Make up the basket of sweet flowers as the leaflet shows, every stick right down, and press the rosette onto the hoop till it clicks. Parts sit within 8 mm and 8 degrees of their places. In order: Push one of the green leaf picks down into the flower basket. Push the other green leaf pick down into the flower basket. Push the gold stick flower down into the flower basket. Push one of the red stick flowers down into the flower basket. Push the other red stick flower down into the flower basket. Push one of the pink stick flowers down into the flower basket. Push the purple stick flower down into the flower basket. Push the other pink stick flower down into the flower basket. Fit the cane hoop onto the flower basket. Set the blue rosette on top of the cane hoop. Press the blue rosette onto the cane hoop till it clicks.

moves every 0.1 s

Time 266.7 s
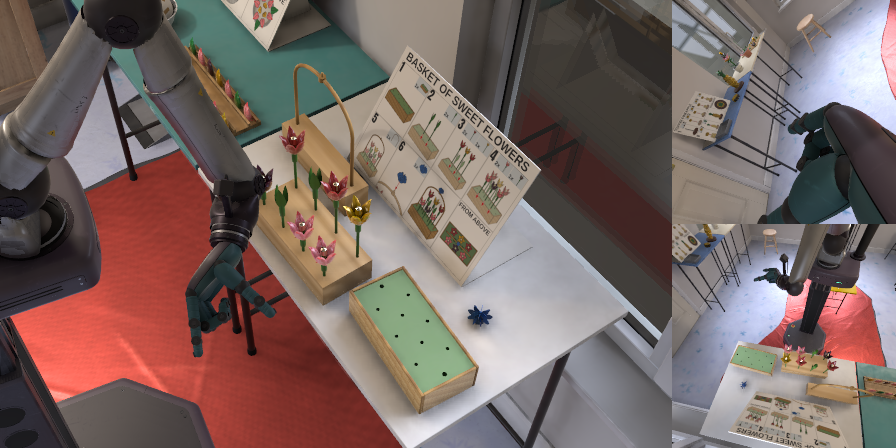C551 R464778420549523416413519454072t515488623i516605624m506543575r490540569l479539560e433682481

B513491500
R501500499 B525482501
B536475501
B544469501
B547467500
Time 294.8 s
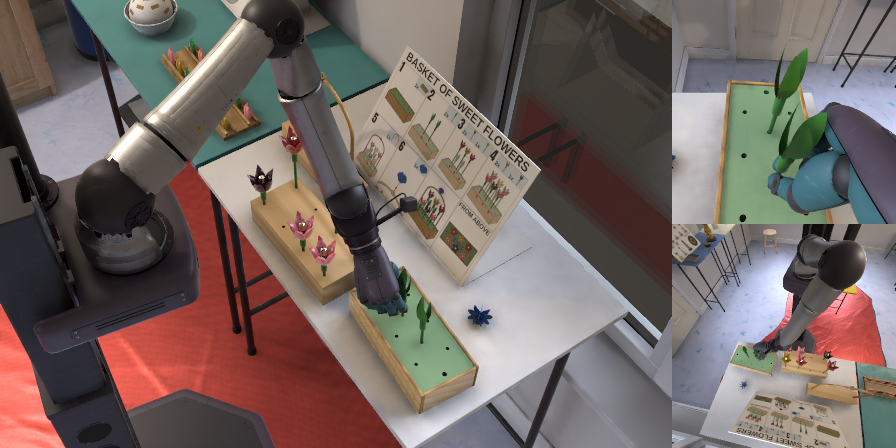C551 R532847477539592506509502400000t515538624i517555626m507544568r490542561l479540555e476719519

Rt501502499i500498499
R497499499t500501500i500499500
R493498498t500498500i500502500e494501506
R489496498t500496500i500504500
R485488497t500493500i499508500m500500502r500500501l500500501
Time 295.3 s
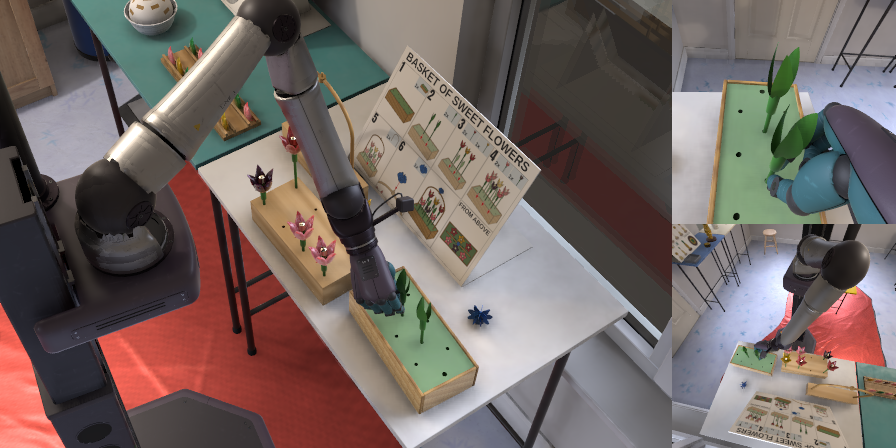C551 R530846477539592506509502400001t515535624i517557625m507544568r490542561l479540555e475719520

R484477498i499507500r500500502l500500502
R484463497t500497500m500500502l500499503
R485451498t500499500m500500502r500500502
R486444497m500500502r499500502l500499502e478444476
R488443497m500500502l500500502
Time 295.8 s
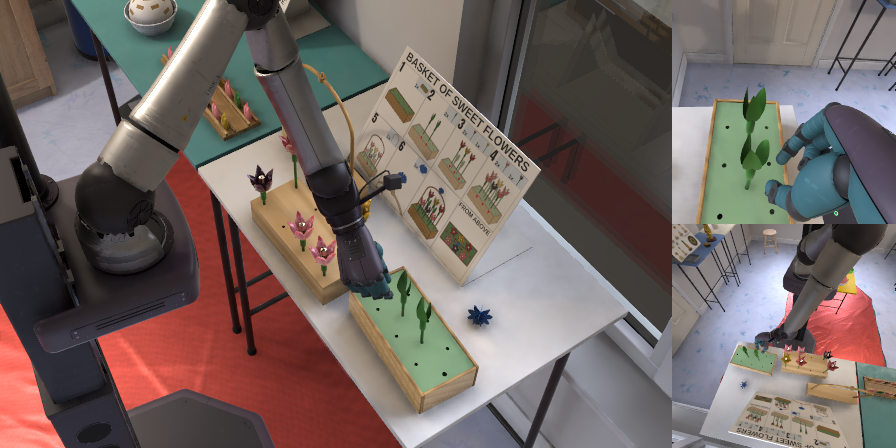C551 R524829477540592506509503400008t515530624i516563626m507544572r490541564l479539558e468704517

R491453498m500500502r500500502
R493466498
R496481498m499500502r500499501
Rr500499501
Rm500500501
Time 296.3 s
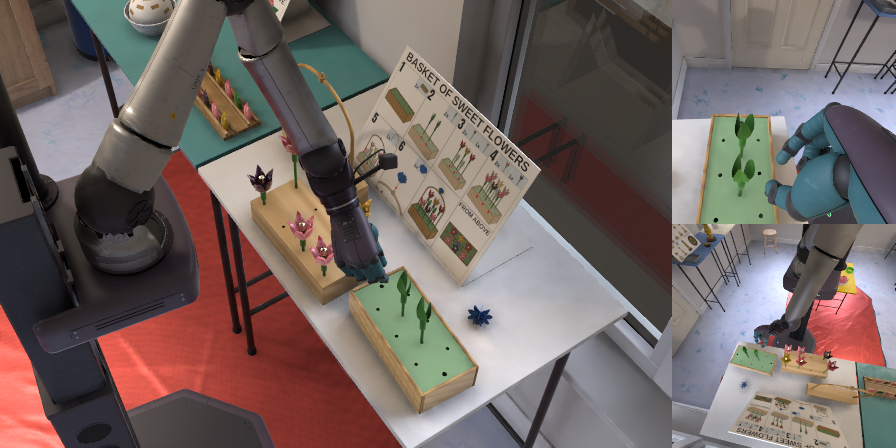C551 R522818476539592506509502400008t515530624i516564626m506544574r490540566l478539560e462691508

hold
hold
R497499502500498499500t500488500i499512500
R494499505500496497500t500484500i499516500
R489498510500491495500
R486498514501487492500t500492500
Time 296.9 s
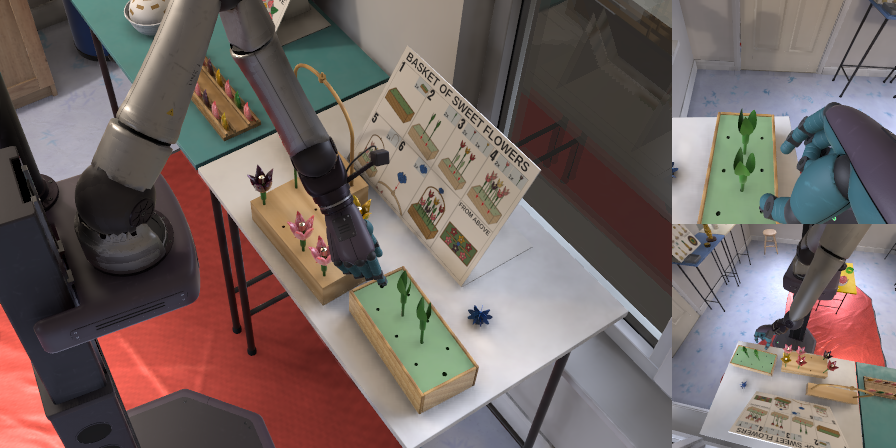C551 R520818479542590508515502401030t515516624i515579626m507544575r490540566l478539560e459691512

R485498514501485492500
R486497513502485492500e447528550
R488497510502486493500e457524537
R487497509502485493500e484506511
R486497510503483491500e511490487
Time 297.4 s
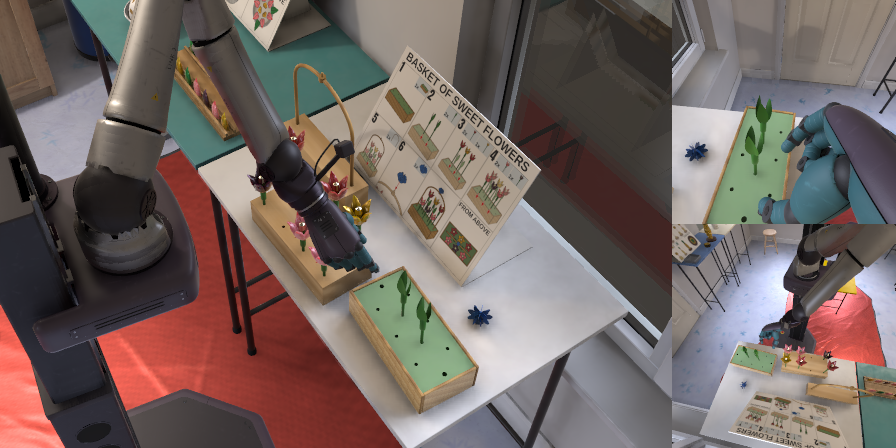C551 R515817484549585519536500407033t515514624i515580626m507544575r490540566l478539560e442699527

R487497513505480490500
R487497517506478489500
R487496519507477490500
R486496519508477490500
R486496518508477491500
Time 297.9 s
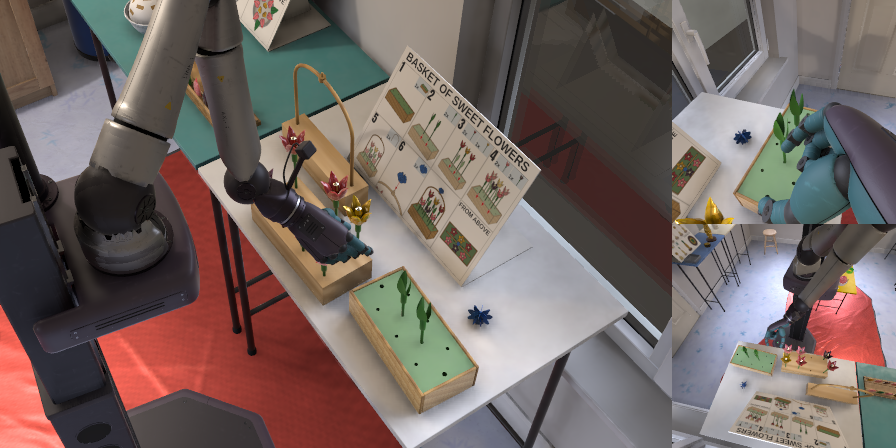C551 R510815492551575541562500422033t515514624i515580626m507544575r490540566l478539560e452696520

R485495517508478491500
R486495517508480492500
R487495517508482494500
R490495514506486495500
R492495510504490497500
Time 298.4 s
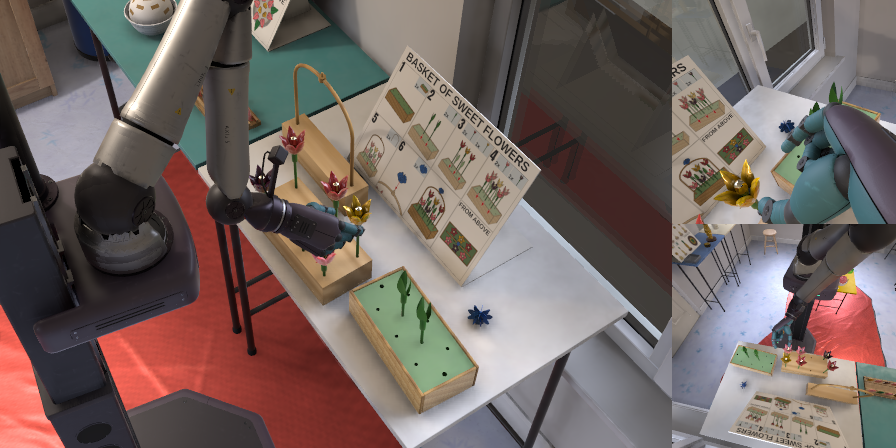C551 R505813500545566561580500440033t515514624i515580626m507544575r490540566l478539560e459703522

R495497506
hold
R499499500501499499500
hold
hold
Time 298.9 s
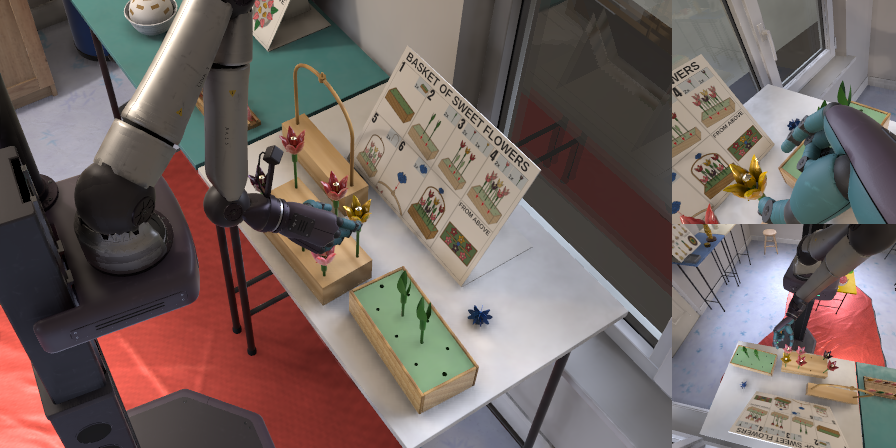C551 R504812501544564563582500443033t515514624i515580626m507544575r490540566l478539560e460704522

hold
R500505499
R501512501e504514509
R503521504e506524513
R505526507e507529514
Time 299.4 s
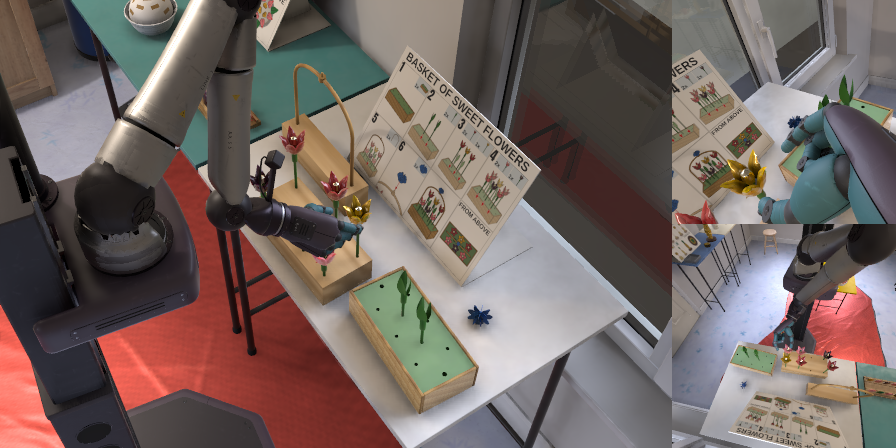C551 R505817502544564563582500443033t515514624i515580626m507544575r490540566l478539560e461708524

R508525511e505523512
R512520515
R513513518
R514507519t500506500i500495500
R512503515
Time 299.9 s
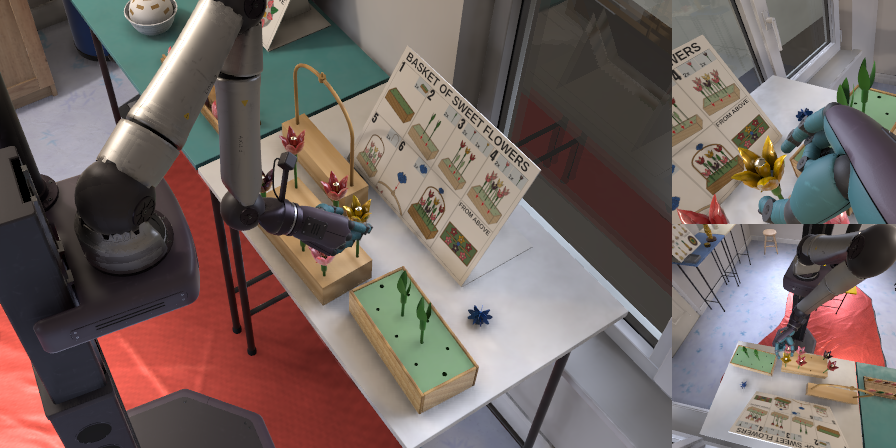C551 R510823509544564563582500443029t515516624i515577626m507544575r490540566l478539560e462714527

R510500511i500494500
Rt500504500i500494500
Rt500504500i500494500
Ri500494500
Rt500502499i501496499m500500499r500500499
Rm500500498r500500498l501500498
Rm500500497r500500497
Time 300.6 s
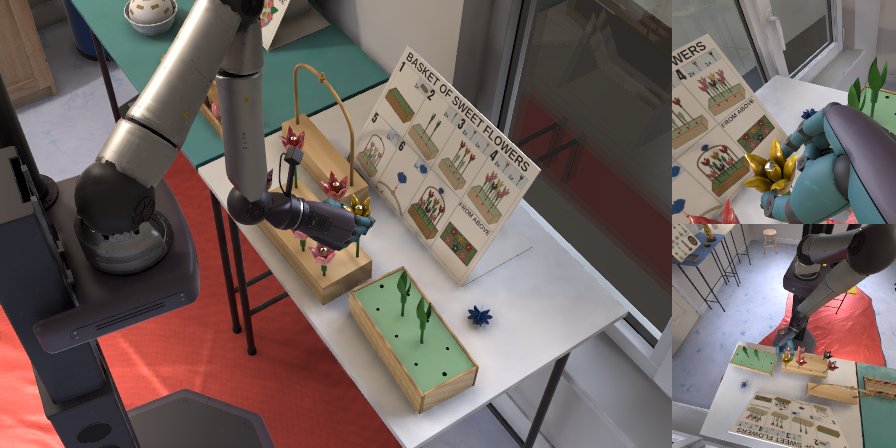C551 R512824511544564563582500443023t515519624i515571626m507544574r490540566l478539560e461713527

Rm500500497l500500498
hold
R500496498
R500490498
R500480498
R499469499
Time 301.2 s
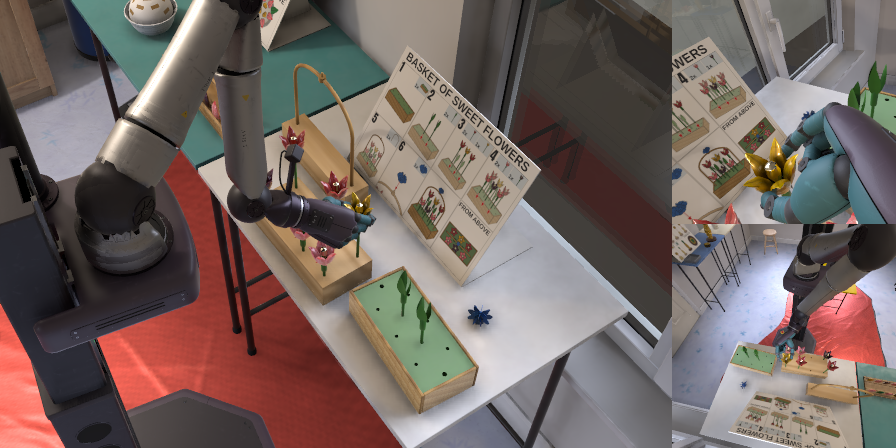C551 R512821511544564563582500443024t515519624i515571625m507544571r490540563l478539557e461710526

R499461499500501500500e478454480
R500455498e472449474
R504451494500503500500e469445467
R510448488500506500500e467444459
R518445481500510500500t501503500i500498500m500500499r500501499l501501499e465446453
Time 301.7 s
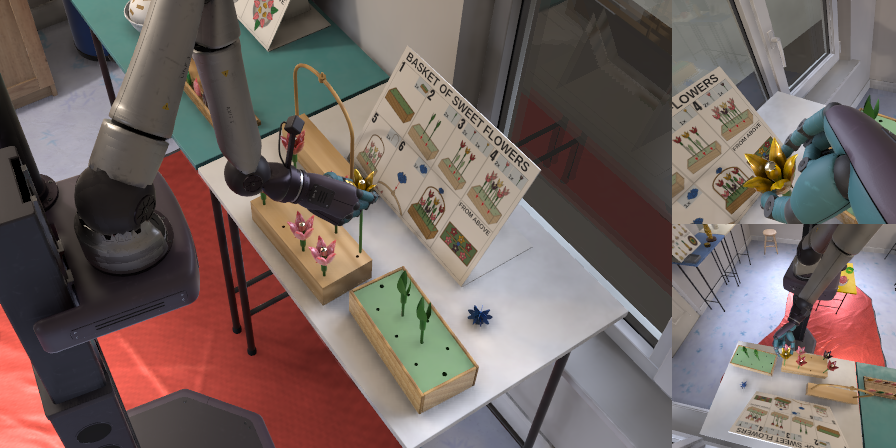C551 R513803510546564561580500441023t515519624i515571625m507544571r490540563l478539557e450689514

R524444475501514500500e463451450
R529446469501516500500e465460454
R534451465501517500500
R538458460500518500500
R540464456500519500500
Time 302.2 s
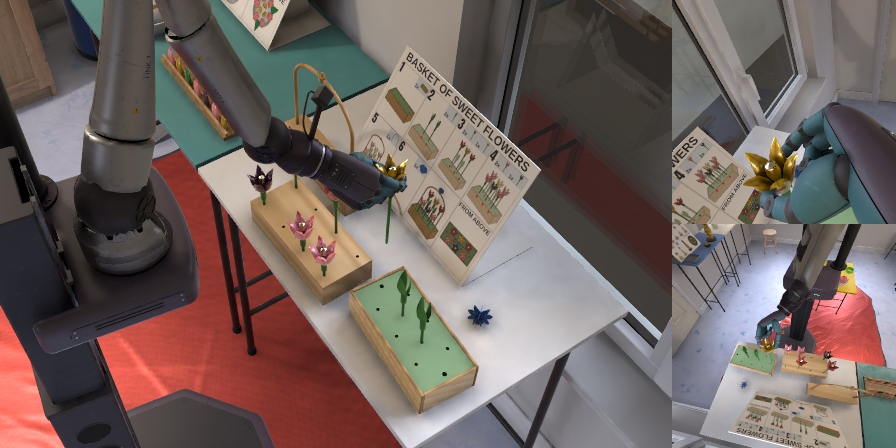C551 R526782498558564550566500425023t515519624i515572626m507544570r490541562l479540556e437673496

R539475453500518500500
R536488451500516500500
R531503452500514500500
R524515457500512500500
R516520467500509500500
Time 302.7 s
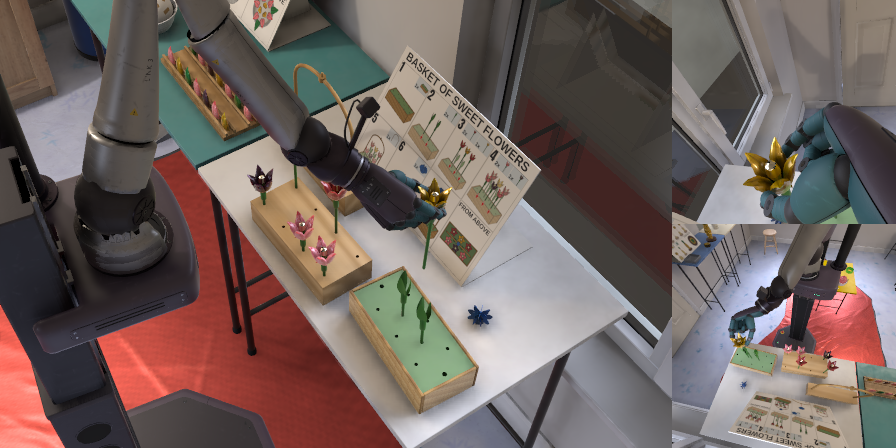C551 R540777480567564538549500413023t515519624i515572626m507544570r490541562l479540556e444675496

R509519479500507500500
R504513488
R501508494
hold
hold
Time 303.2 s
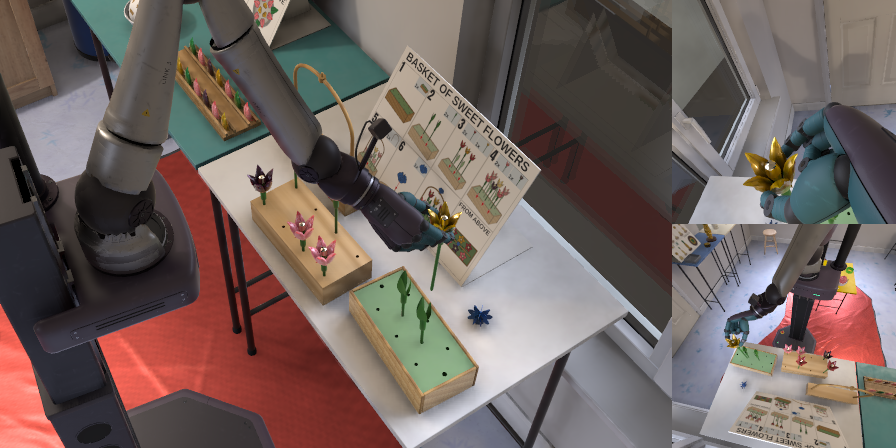C551 R544783473569564532542500409023t515519624i515572626m507544570r490541562l479540556e451679499

hold
hold
R499523499
R499546499e540532518
R500560499e550544522
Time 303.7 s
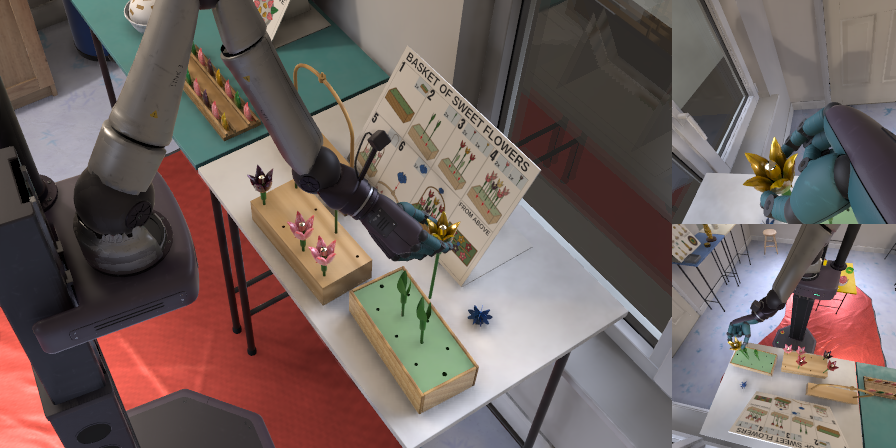C551 R544792473569565532542500409023t516519624i515572626m507544570r490541562l479540556e456683501

R500558500e546545520
R499545500e534537514
R498531499e523528510
R498518498
R499510499
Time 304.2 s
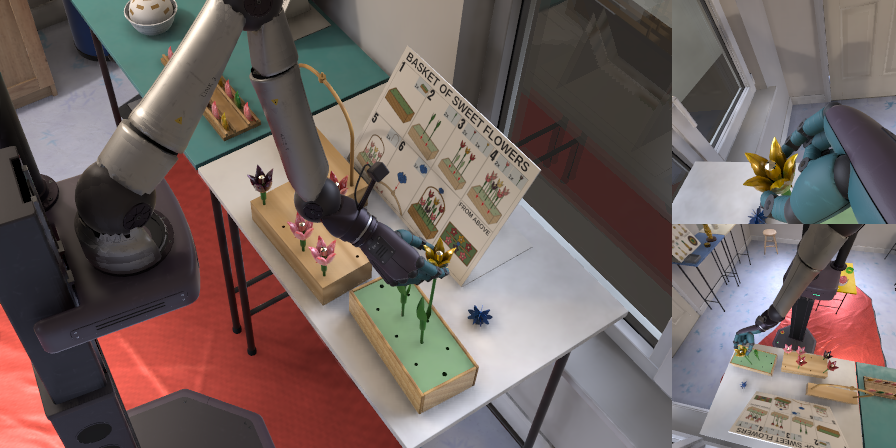C551 R544808473569564532542500409023t516519624i515572626m507544570r490541562l479540556e470697508

R499508499
R499507499
R499506499
hold
hold
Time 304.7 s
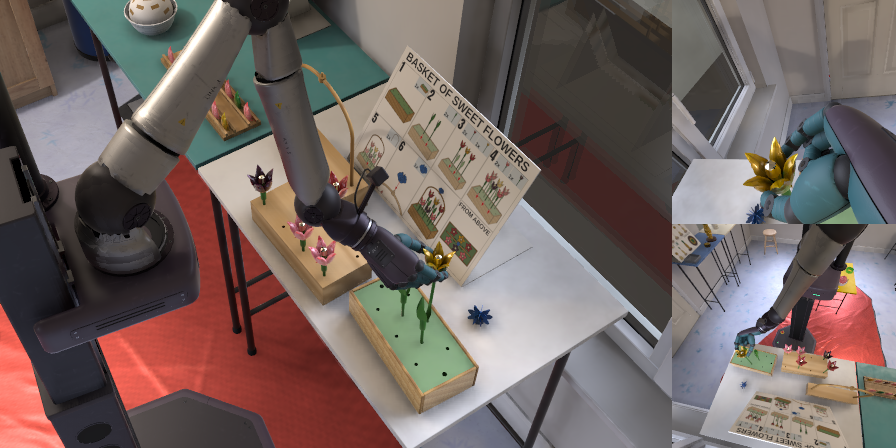C551 R544810473569565532542500409023t516519624i515572626m507544570r490541562l479540556e472699509

hold
R500494498
R500489498
R499488498
R499491499
hold
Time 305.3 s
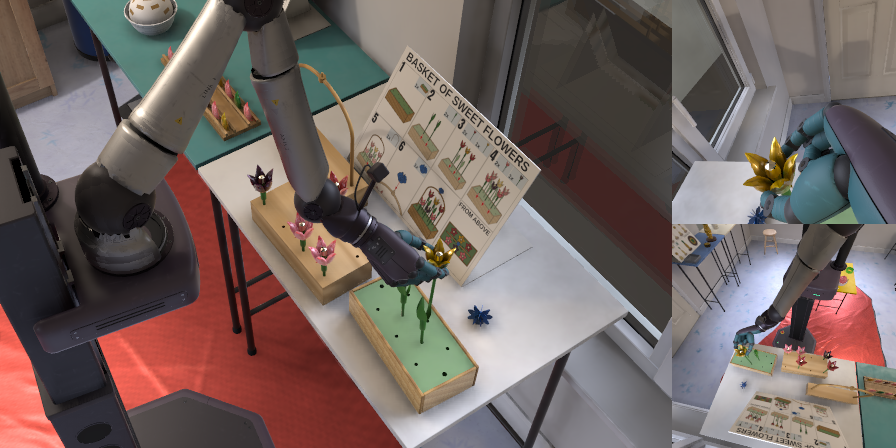C551 R544807473569565532542500409023t516519624i515572626m507544570r490541562l479540556e470697507

hold
hold
hold
R499502500
R499506500
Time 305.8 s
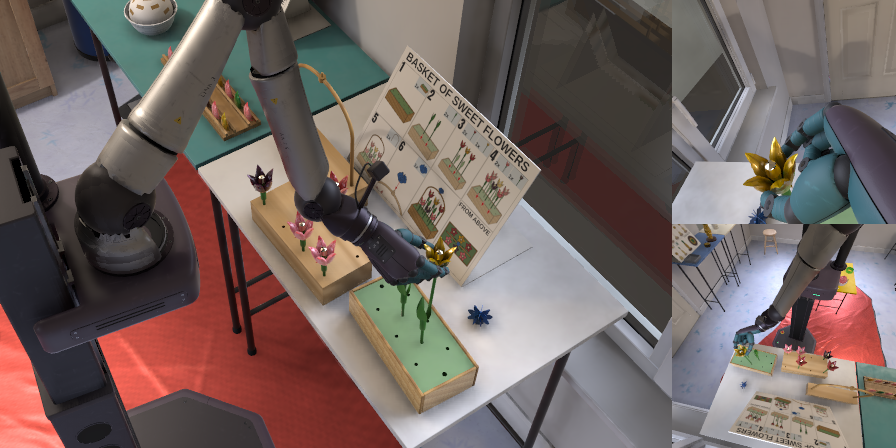C551 R544807473569565532542500409023t516519624i515572626m507544570r490541562l479540556e470696507

R499510500
R499511500
R499508499
hold
hold
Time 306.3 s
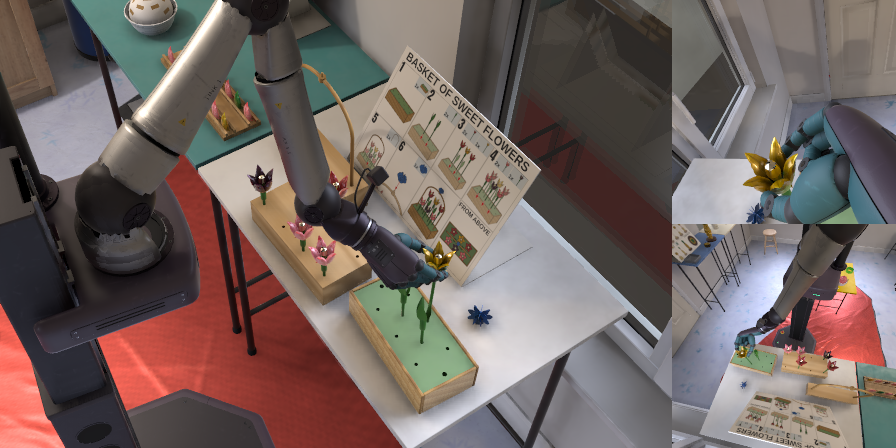C551 R544811474569565532542500409023t515519624i515572626m507544570r490541562l479540556e472700509

hold
R500494499
R500489499
R499488499
R499491499
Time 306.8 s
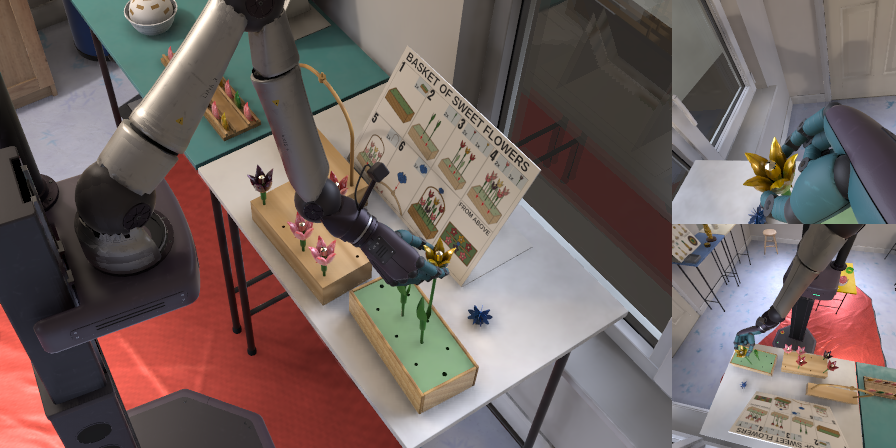C551 R544808474569565532542500409023t516519624i515572626m507544570r490541562l479540556e470697508

hold
hold
hold
hold
R500503500
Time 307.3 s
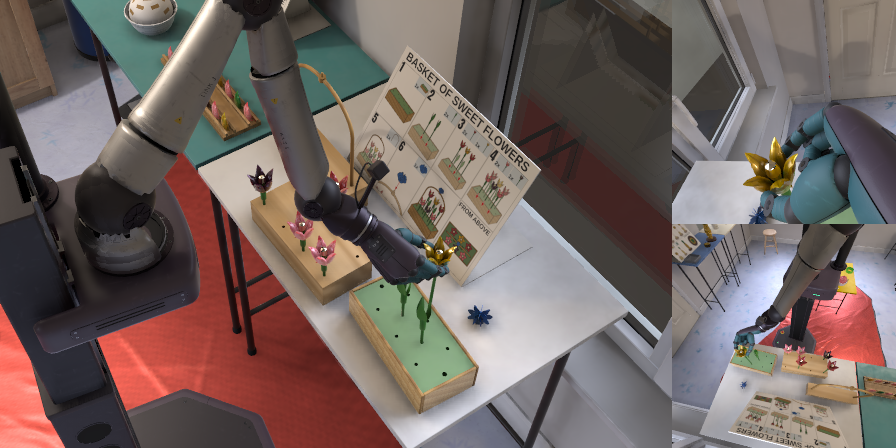C551 R544807474569565532542500409023t516519624i515572626m507544570r490541562l479540556e470697508

R500507501
R500511501
R500511500
R499509499
Rt500503500i500497499
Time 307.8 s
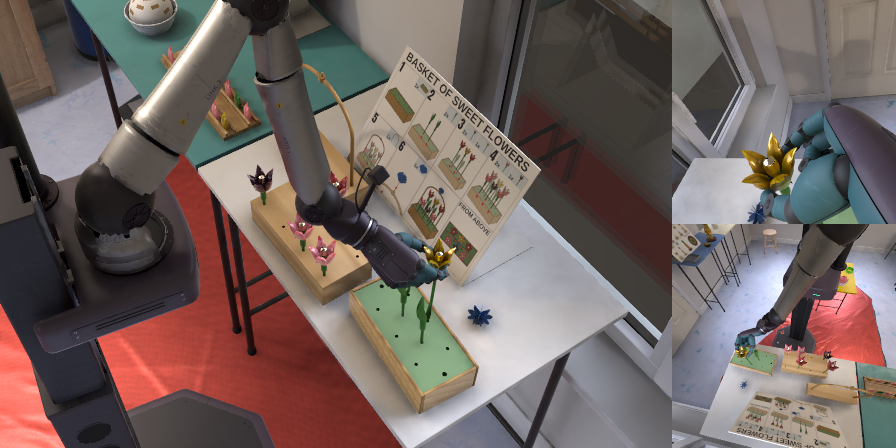C551 R544811474569564532542500409022t516520624i515571625m507544570r490541562l479540556e472700509

Rt500503500
hold
Ri500498500
hold
R500496499
R500491499i500497500
R500488498
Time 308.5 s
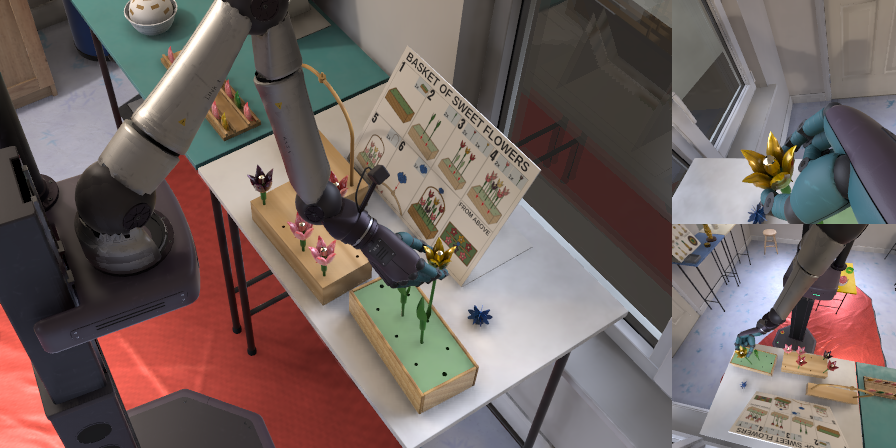C551 R544810475569565532542500409021t516521624i515570625m507544570r490541562l479540556e472699509

R499489498
Rt499503500
hold
hold
R500499499
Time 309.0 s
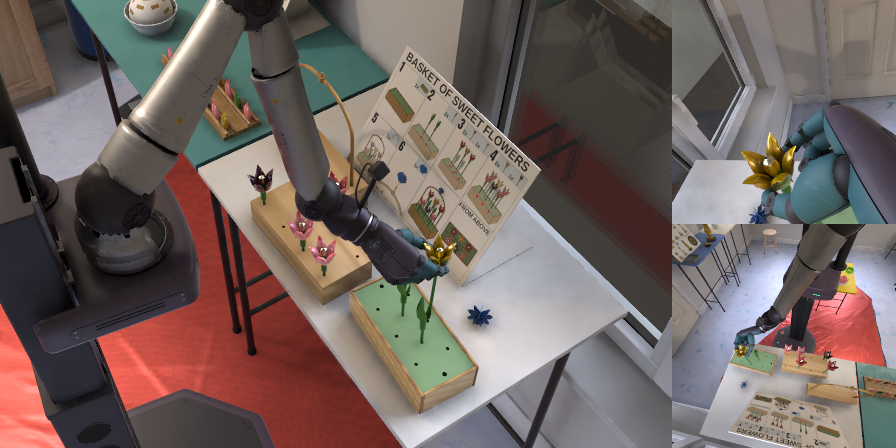C551 R544808474569565532542500409021t515521625i515570626m507544570r490541562l479540556e470697508

hold
hold
R499503500
R499506501e502508506
R499510501
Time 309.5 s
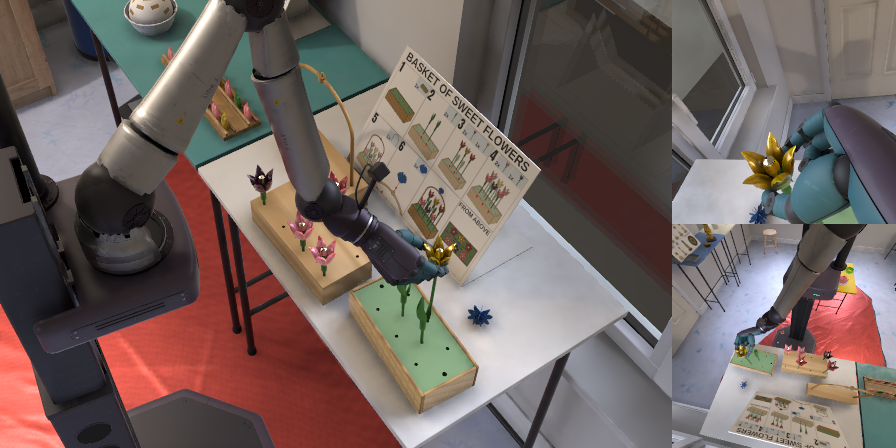C551 R544809475569564532542500409021t515521625i515570626m507544570r490541562l479540556e470698508

R499511500
R499509500t501503499i500496499
R499505499
hold
hold
hold
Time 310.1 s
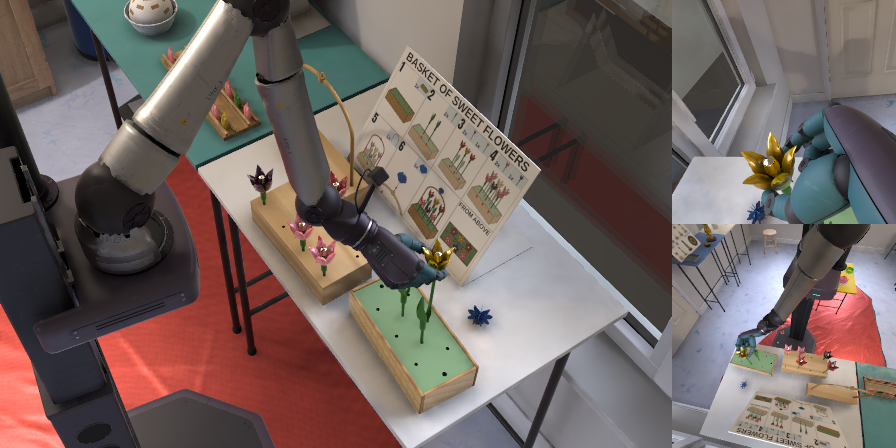C551 R544812475569565532542500409020t515521624i515569625m507544570r490541562l479540556e472701510

R499493499
R499488499
R499488499
R499491499
hold
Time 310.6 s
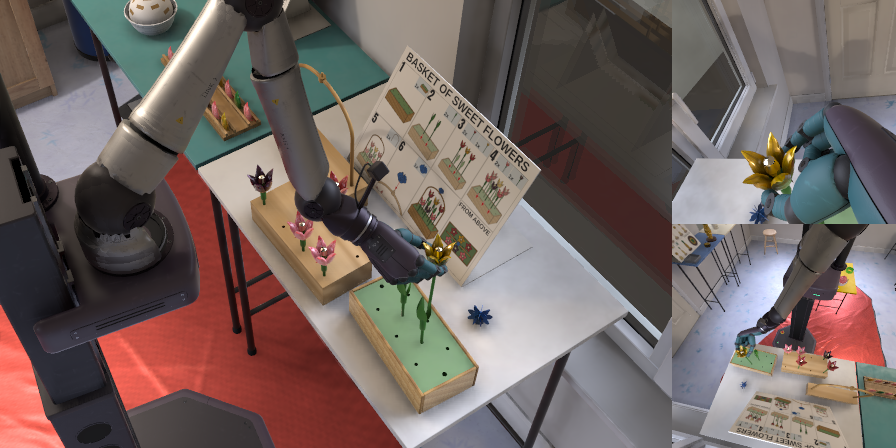C551 R544809475569565532542500409020t515521624i515569625m507544570r490541562l479540556e470698509

hold
hold
hold
R500504499
R501507501
R501508501
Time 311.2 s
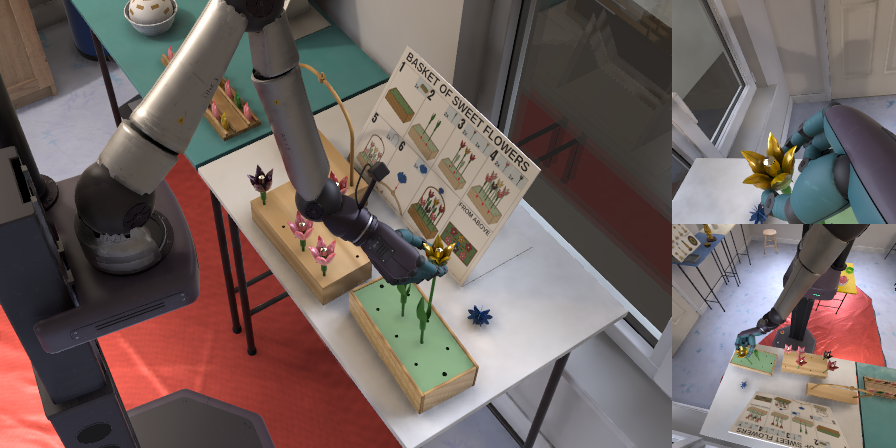C551 R544809475569565532542500409020t515521624i515569625m507544570r490541562l479540556e470699509

R501506500
R500506499
R499507499
R499506499
hold
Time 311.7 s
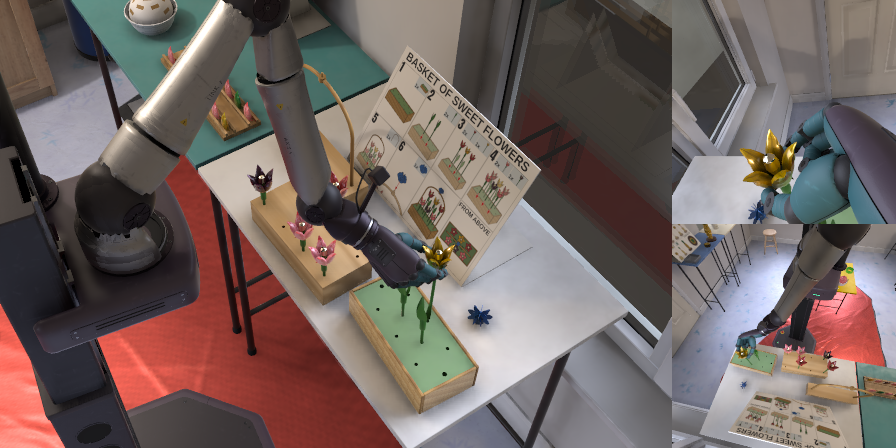C551 R544812476569565532542500409020t516522624i515569625m507544570r490541562l479540556e472701510

hold
Rt499502500
hold
hold
R499494499
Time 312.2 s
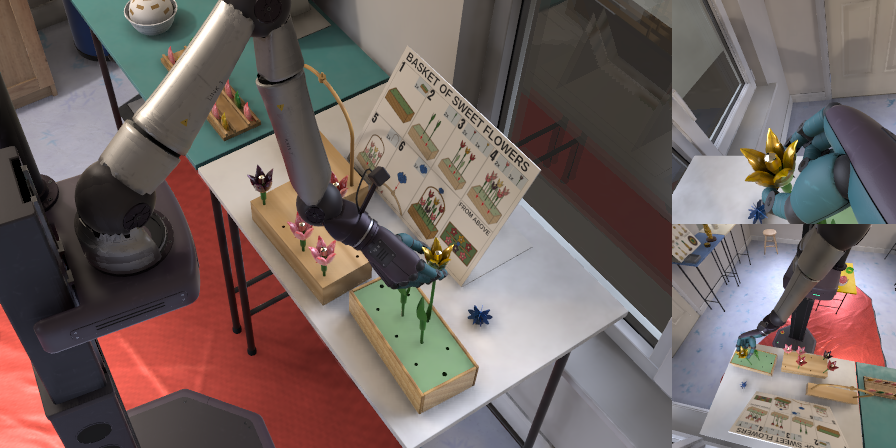C551 R544813476569565532542500409018t516523624i515568625m507544570r490541562l479540556e472702510

R499489499
R500488499t500502500
R500491499
R500495499
Rt500502500
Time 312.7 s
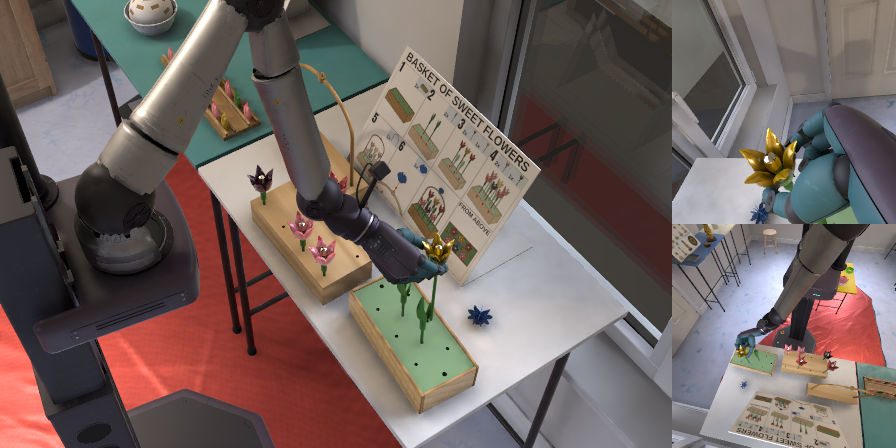C551 R545809476569565532542500409017t515523624i515568625m507544570r490541562l479540556e470699509

hold
hold
R498502500i501497500
R496504501
R495505503
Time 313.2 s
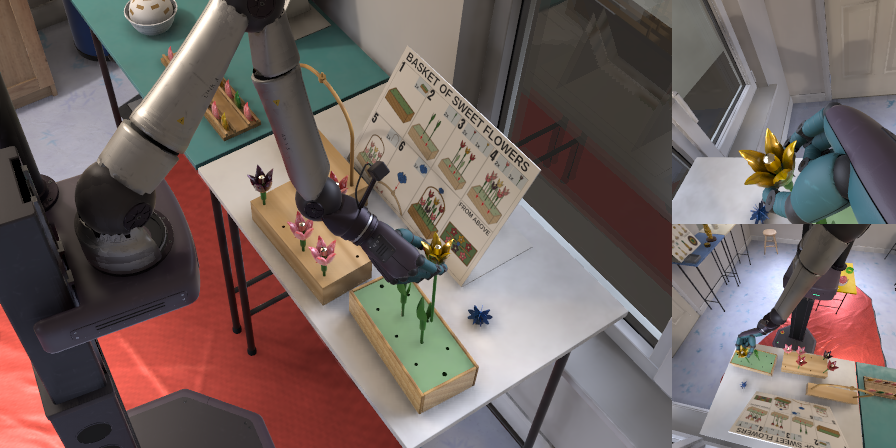C551 R544810476569565532542500409017t515523624i515567625m507544570r490541562l479540556e470699509

R495504503t500503500
R496504502
R497504500
R498506499t501503499
R499507499
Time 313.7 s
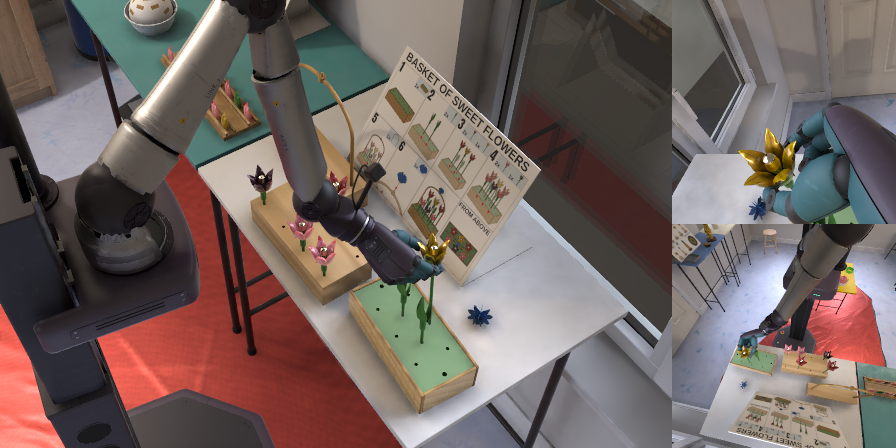C551 R543812477569565532542500409016t515524624i516567625m507544570r490541562l479540556e471701511

hold
hold
hold
hold
R499494499
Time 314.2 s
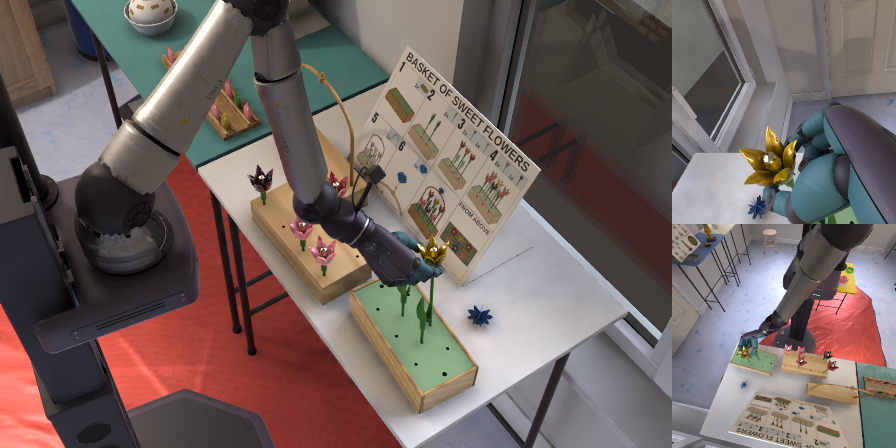C551 R543813477569565532542500409015t516525624i516567625m507544570r490541562l479540556e472702511

R499489499e492492500
R499488499
R500491499
hold
hold
